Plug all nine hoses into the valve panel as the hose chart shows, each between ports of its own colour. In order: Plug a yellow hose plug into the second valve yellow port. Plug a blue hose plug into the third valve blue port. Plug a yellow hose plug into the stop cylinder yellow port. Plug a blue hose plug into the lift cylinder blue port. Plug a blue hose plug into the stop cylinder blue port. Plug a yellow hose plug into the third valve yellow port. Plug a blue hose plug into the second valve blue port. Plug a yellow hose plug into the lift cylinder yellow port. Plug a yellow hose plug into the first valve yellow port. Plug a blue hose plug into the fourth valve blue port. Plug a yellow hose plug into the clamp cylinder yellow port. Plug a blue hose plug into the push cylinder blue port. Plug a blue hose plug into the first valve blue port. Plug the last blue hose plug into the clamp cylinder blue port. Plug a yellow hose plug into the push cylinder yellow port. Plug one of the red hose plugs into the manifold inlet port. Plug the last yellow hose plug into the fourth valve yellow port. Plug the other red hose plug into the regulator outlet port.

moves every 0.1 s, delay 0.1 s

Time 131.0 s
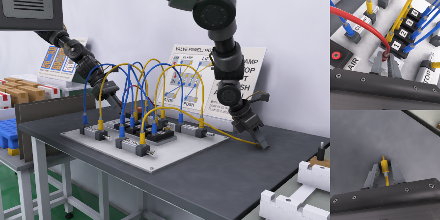C513 R580584489556582510517500402029e528478442 L460569540562573473461499408014e375493601

hold
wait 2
R500500500500500500470 L500505500
L500509500
L500511500
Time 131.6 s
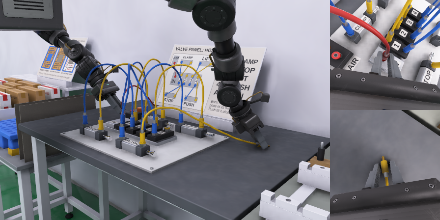C513 R580584489556582510518500402018e528479442 L460570540562573473461499408014e375493601

L500511500
L500513500
L500514500
hold
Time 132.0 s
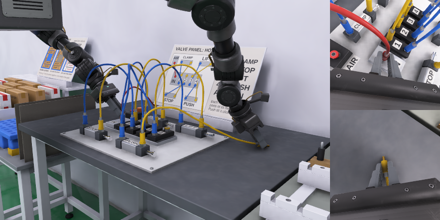C513 R580584489557582510518500402014e528479442 L460572540563573473461500408015e374495600

L500509500
L500506500
L500503500
L500500500
L500499500
